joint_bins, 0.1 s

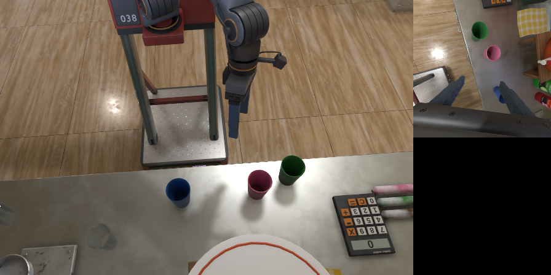R joints -26 15 102 -10 52 -36, 600 233 262, 25 -2 -97, 89 -39 24, 96. Torso joints 618. Camera 1038 138 938, -50 0 -87, 6 100 -3

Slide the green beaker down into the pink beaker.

126 134 127 134 117 143 191 128
